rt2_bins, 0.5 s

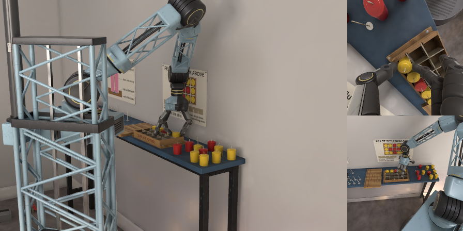R 570 -229 60, -1 2 -100, -21 98 3, 37, tips 0 -32 176, 30 95 176, 0 28 178, -30 94 176. Camera -1497 -778 609, 94 26 -22, 26 -97 0

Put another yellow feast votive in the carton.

0 129 129 132 128 128 130 190 128 127 128 128 134 125 128 129 128 128 134 125
